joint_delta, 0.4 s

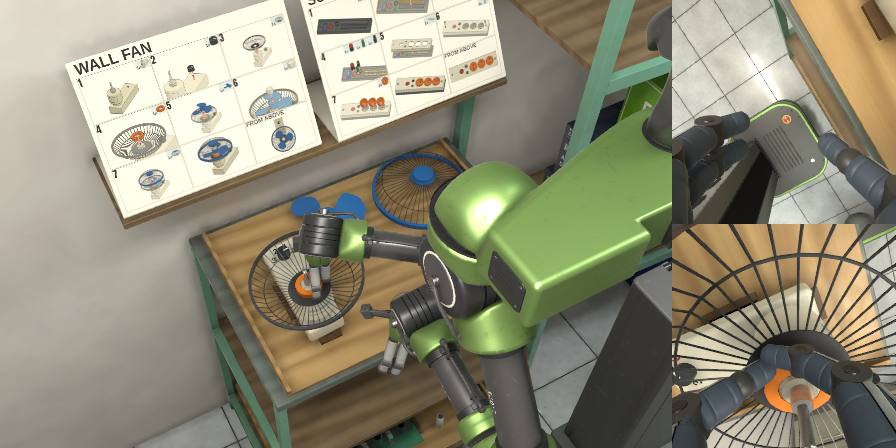R joints -57 39 58 -39 -86 -106, 482 268 1017, 1 0 -100, -95 31 -1, 13, tips 0 -14 141, 12 -7 140, -12 40 146. L joints -2 -42 143 13 -68 138, 264 221 998, 4 21 -98, 79 -61 -10, 51, tips 0 35 145, 12 -34 147, -12 -34 147. Torso joints 758. Base. Camera -407 675 2354, 57 -29 -77, -47 -88 -1

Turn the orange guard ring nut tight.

R501498504504507487487t500516493i500496498m500475496 L501501500501499499501t500500501i500500500m500500500 B500500500
